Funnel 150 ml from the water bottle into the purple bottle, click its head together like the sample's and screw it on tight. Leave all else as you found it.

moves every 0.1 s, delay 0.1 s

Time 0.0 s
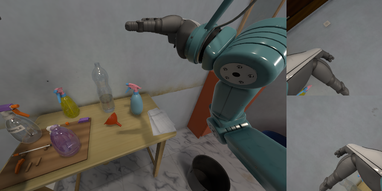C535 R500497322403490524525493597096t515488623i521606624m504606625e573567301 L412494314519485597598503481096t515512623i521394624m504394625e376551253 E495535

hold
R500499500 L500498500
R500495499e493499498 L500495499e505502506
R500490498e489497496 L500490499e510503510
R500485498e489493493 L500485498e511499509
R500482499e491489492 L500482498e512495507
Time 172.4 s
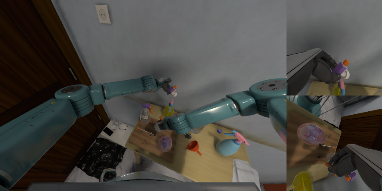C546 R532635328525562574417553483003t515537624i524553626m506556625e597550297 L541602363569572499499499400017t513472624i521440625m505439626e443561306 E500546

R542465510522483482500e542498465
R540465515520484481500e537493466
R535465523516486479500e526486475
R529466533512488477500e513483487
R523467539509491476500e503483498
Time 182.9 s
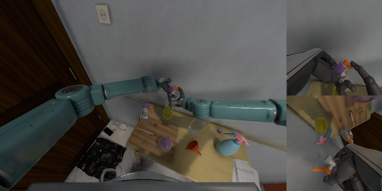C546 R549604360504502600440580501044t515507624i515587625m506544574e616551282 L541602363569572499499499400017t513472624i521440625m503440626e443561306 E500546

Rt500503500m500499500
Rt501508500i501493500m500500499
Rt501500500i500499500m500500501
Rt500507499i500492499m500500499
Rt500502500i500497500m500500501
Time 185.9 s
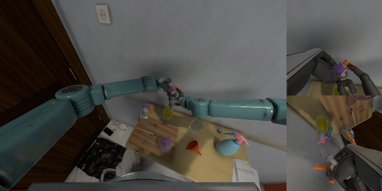C546 R549604362505502600440580501025t516521624i515575625m506545563e615551282 L541602363569572499499499400017t513472624i521440625m503440626e443561306 E500546

hold
hold
hold
hold
hold
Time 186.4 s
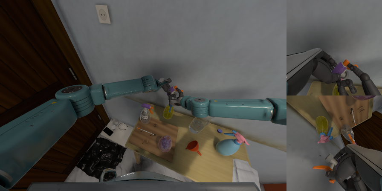C546 R549604362505502600440580501025t516521624i515575625m506545563e615551282 L541602363569572499499499400017t513472624i521440625m503440626e443561306 E500546

hold
hold
hold
hold
hold
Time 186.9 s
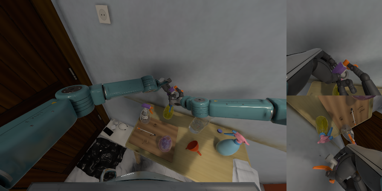C546 R549604362505502600440580501025t516521624i515575625m506545563e615551282 L541602363569572499499499400017t513472624i521440625m503440626e443561306 E500546

hold
hold
hold
hold
hold
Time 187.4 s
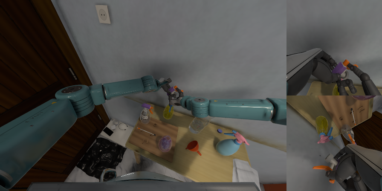C546 R549604362505502600440580501025t516521624i515575625m506545563e615551282 L541602363569572499499499400017t513472624i521440625m503440626e443561306 E500546

hold
hold
hold
hold
hold
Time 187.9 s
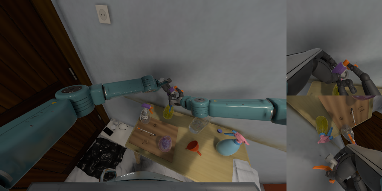C546 R549604362505502600440580501025t516521624i515575625m506545563e615551282 L541602363569572499499499400017t513472624i521440625m503440626e443561306 E500546

hold
hold
hold
hold
hold
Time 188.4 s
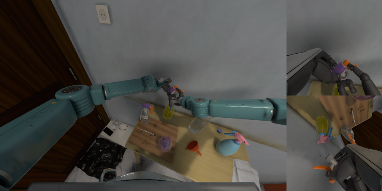C546 R549604362505502600440580501025t516521624i515575625m506545563e615551282 L541602363569572499499499400017t513472624i521440625m503440626e443561306 E500546

hold
hold
hold
Rt502526493i503472492
Rt501500500i500499500
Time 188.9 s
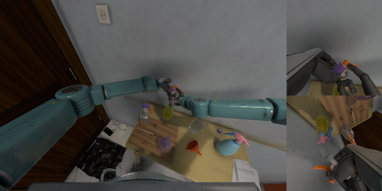C546 R549604362505502600440580501025t516521624i515575625m506545563e615551282 L541602363569572499499499400017t513472624i521440625m503440626e443561306 E500546

Rt500499500i500501500
Ri500502500
Rt500500499i500502500
Rt500499500i500502500
Rt500490500i500509500m500499504
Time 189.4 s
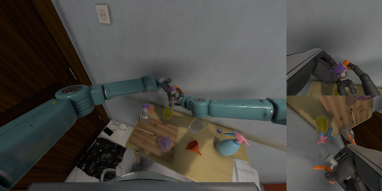C546 R549604362504502600440580501030t516517624i515578625m506545563e615551282 L541602363569572499499499400017t513472624i521440625m503440626e443561306 E500546

Rt500489500m500499506
Rt500494500i500505500m500500507
Rt500499500i500499500m500500506
R500500495t500502500i500497500m500500505
R500500487m500499504
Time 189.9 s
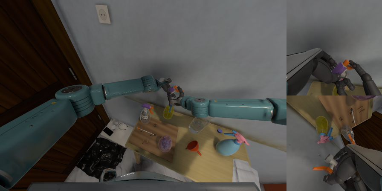C546 R549604362504502600440580501042t515508624i515586625m506544570e615551282 L541602363569572499499499400017t513472624i521440625m503440626e443561306 E500546

R500500480m500500502
R499499479m500500501
R499500484
R500500492
hold
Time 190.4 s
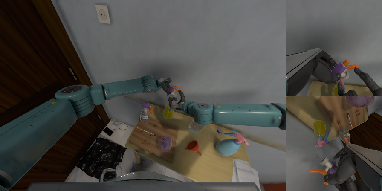C545 R548604353504502600440580501039t515510624i515583625m506544574e618552279 L541602363569572499499499400017t513472624i521440625m503440626e443561306 E500546

hold
hold
hold
Rt500506500i500494500
Rt500511500i500488500
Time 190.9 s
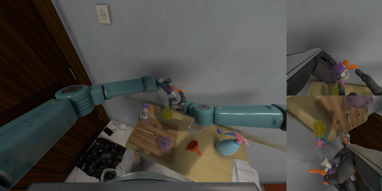C546 R548604353504502600440580501039t515510624i515583625m506544574e618552279 L541602363569572499499499400017t513472624i521440625m503440626e443561306 E500546

Rt500512500i500488500
Rt500510500i500490500
Rt500507500i500495500
Rt500502500i500496500
Rt500502500i500498500
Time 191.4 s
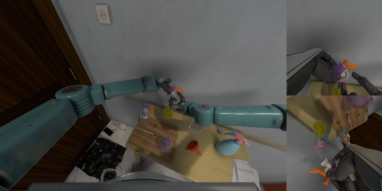C546 R548604353504502600440580501018t515524624i515569625m506544574e618552279 L541602363569572499499499400017t513472624i521440625m503440626e443561306 E500546

Rt500502499i500495499
Rt501512498i502487497m500500498
Rt500501500i500498500m500500501
R501500500499500497500t500507499i501494499m500500499
R504499501498500492500t499495501i499508501m500500501 Lt501479494i500513495m501508497
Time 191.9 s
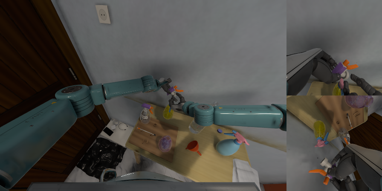C546 R548604353504502600440580501006t516531623i516560624m506543573e618552279 L541602363569572499499499400017t513472624i521440625m503440626e443561306 E500546

R506498501497500487500i499506501
R507498501495500484500
R508498501495501483500
R508497502495501482500e489481515
R508497502495501481500
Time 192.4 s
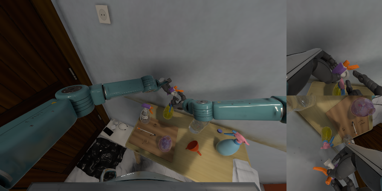C546 R551603353506507600459591496014t515527624i515567625m506544574e616546283 L541602363569572499499499400017t512472624i522441625m504439626e443561306 E500546

R508497502495501481500
R508498502495501482500 Lt503479494
R508498502495501483500
R506499504496500487500
R504500509497500492500
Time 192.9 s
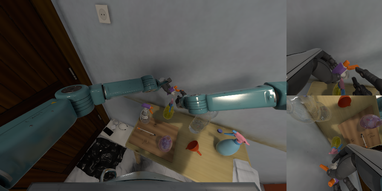C546 R556602354510514599491599487014t515526624i515567625m506544574e609538290 L541601363569572499499499400017t512472624i522441625m504439626e443561306 E500546

R503501514499501496500
R502502516
R501503512500500500500 Lt504479493
R501501506
hold
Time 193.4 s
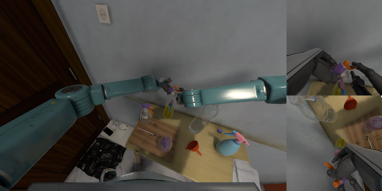C546 R558603360512515598499599485014t515526624i515567625m506544574e606537293 L541602363569572499499499400017t512472624i522441625m504439626e443561306 E500546

hold
hold
Rt500502500i500497500
Rt500505500i500495500
Ri500495500
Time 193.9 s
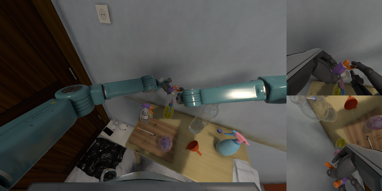C546 R558603360512515598499599485014t515527624i515566625m506544574e606537293 L541601363569572499499499400017t513472624i522441625m504439626e443561306 E500546

Rt500504500i500495500
Rt500503500i500495500
Rt500503500i500495500
Rt500503500i501494500
Rt500504500i501494500
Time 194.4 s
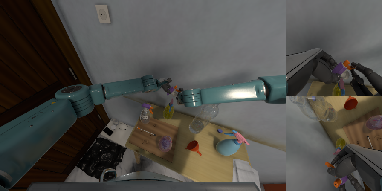C546 R558603360512515598499599485004t515533624i516558626m506544574e606537293 L541602363569572499499499400017t513472624i522441625m504439626e443561306 E500546

Rt500504500i501494500
Rt500501500i500497499 Lt504479494m501509496
Rt501505498i501494497m500500498
Rt501508497i501493496m500500497
Ri501494497m500500497
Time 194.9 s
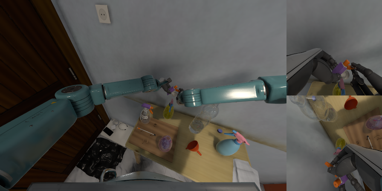C546 R558603360512515598499599485000t515534625i516554626m506544574e606537293 L541602363569572499499499400017t513472624i522441625m505440626e443561306 E500546

Rt500509498i501492498m500500497
R501499500t500508498m500500497
R501498500m500500497
R501498500
Rm500500497
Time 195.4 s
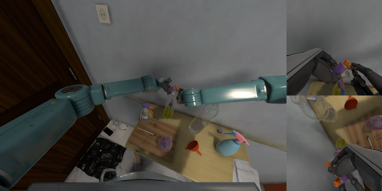C546 R558602360512515598499599485000t515535624i516554626m506544569e606537292 L542601363569572499499499400017t514473624i522441625m505440626e443561306 E500546

hold
hold
Rm500500497
hold
hold
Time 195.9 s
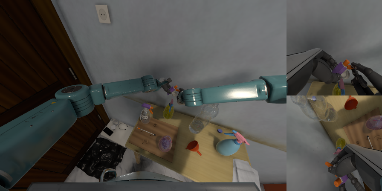C546 R558602360512515598499599485000t515535624i516554626m506544565e606537292 L542601363569572499499499400017t514473624i522441625m505440626e443561306 E500546

Rm500501499
Rt501506499i501494498
Rt500502499i500498499
Rt500499500i500501500m500499501
Rt500499500i500501500
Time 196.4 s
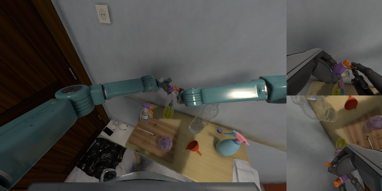C546 R558602360512515598499599485000t515535624i516554626m506545563e606537292 L542602363569572499499499400017t514473624i522441625m505440626e443561306 E500546

Rt500498500i500502500
Rt500498500i499502500
Rt500495500i499507500m500500501
Rt500494500i499510500m500498503
Rt500496500i499508500m500500507
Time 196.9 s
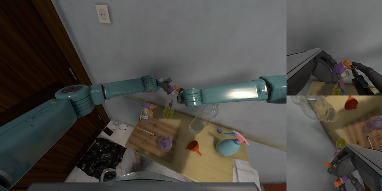C546 R558602360512515598499599485005t515531624i516558626m506544564e606537292 L541602363569572499499499400017t514473624i522441625m505440626e443561306 E500546

Rt501499500m500501505
Rm500500503
Rm500499503 Lt504478494
R500500498m500499503
R499499490
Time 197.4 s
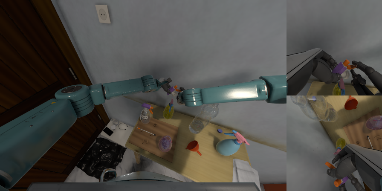C546 R558602360512515598499599485012t515528624i515566626m507543571e606537292 L541601363569572499499499400017t514473624i522441625m505440626e443561306 E500546

R497498481m500501502
R496498477
R497498478
R498499487
hold
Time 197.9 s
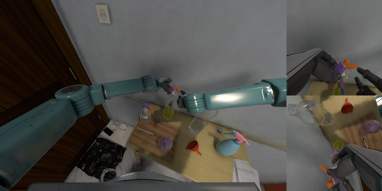C545 R557601351512515598499599485012t515528624i515566626m507543574e608537291 L541601363569572499499499400017t515473625i522441625m505440626e443561306 E500546

hold
R500500500
hold
Rt500499500i500502500m500500501
Rt500491502i500512502m499501512
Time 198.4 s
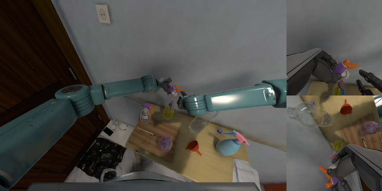C546 R557601350512515598499599485012t515528624i515566626m507543574e608537291 L541601363569572499499499400017t515473625i522441625m505440626e443561306 E500546

Rt499477502i504525502m498514534
Rt500466499i507529499m497537546
Rt500469496i506526496m500554536
Rt501481497i506517497m502544517
Rt500491498i503509498m502528503
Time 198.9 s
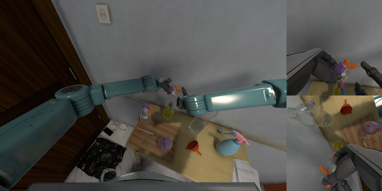C546 R557601350512515598499599485076t515497625i521597626m504576622e608537291 L541601363569572499499499400017t515473625i522441625m505440626e443561306 E500546

Rm501514500
hold
R497503497501502502500t500505501i500495501m500492499
R491509492502505506500t500511501i500489501m500489499
R484516485504510511500t500513501i500488501m500489500e486518510
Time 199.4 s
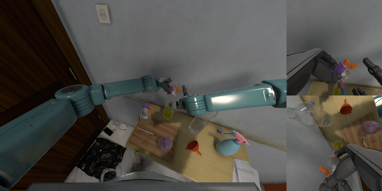C546 R556601350512515598498599485096t515489623i524605625m506603625e608538291 L541601363569572499499499400017t515473625i522441625m505440626e443561306 E500546

R478523479507515516500t500513500i500488500m500489500
R473528475509518519500t500512500i500489500m500488501
R470530473509520521500t500513500i500489500m500488500
R469530472510520522500t500513500i500489500m500488500
R469531471510520523500t500511500i500489500m500488500
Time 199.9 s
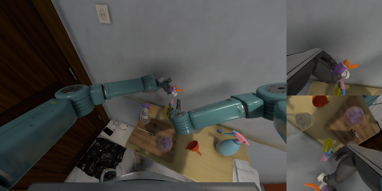C546 R545613339535510593468595502061t515509624i523585626m506584625e597555296 L541601363569572499499499400017t515473625i522441625m505440626e443561306 E500546

R469531471510521523500t500510500i500488500m500488500
R470530472509521523500t500509500i500488500m500488500
R472528477509521523500t500509500i500494500m500495500
R476525484508521522500t500503500i500494500m500496500
R481522492506521522500t500503500
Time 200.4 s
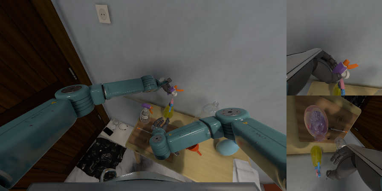C546 R530629325563515576440572536028t515525624i523568626m506566625e579581293 L541601363569572499499499400017t515473625i522441625m505440626e443561306 E500546

R485518500505521522500t500501500i500498500e482519488 Lt503478493m500507497
R488516505504522523500t500506499i500497499m500496499e486514490
R490515506503522523500t500501500i500499500m500499500
R490515506503522523500t500504499i500498499m500498499
R490515507503522522500t500500501i500501500m501501500
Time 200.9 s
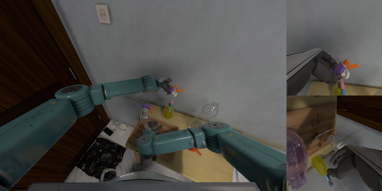C546 R523640323579538549438541567019t515529624i524563625m506563625e569592286 L541602363569572499499499400017t514473625i522441625m505440626e443561306 E500546

R491515507504522522500
R491515506504521523500t500499500
R492515506504521523500
R493515506503522523500
R492515506503522522500e493507491
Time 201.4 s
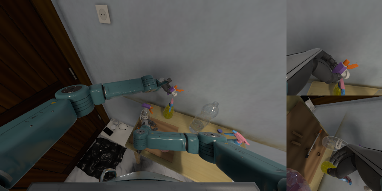C546 R518649325571567521459514590020t515530624i524564625m507564625e564598279 L541602363569572499499499400017t515473625i522441625m505440626e443561306 E500546

R492516505504522522500e494507491
R493516505504522522500e495507489
R494516505504522523500e496508488
R494516505504522523500
R494516505504522523500
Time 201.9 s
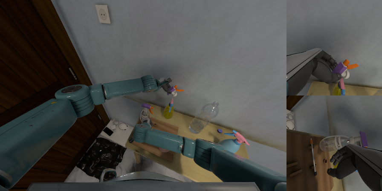C546 R513658327543590502497499600020t515529624i524564625m507564625e560602274 L541601363569572499499499400017t515473625i522441625m505440626e443561306 E500546

R494516504503521522500
R494515503503520520500
R495513502503517517500
R497510502503513512500
R498506502502508507500
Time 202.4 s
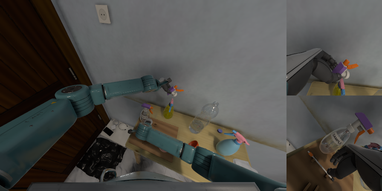C546 R509667329507600499534499594020t515529624i524564625m507564625e558606267 L541602363569572499499499400017t515473625i522441625m505440626e443561306 E500546

hold
R500501500500500501500
R500500499
hold
R500500500
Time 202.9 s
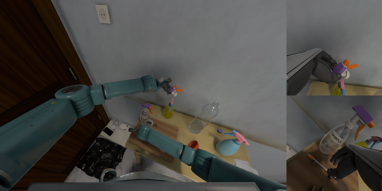C546 R508668330500600500541500591020t515529624i524564625m507564625e558607266 L541602363569572499499499400017t515473625i522441625m505440626e443561306 E500546

hold
hold
hold
R499509500
R499517500
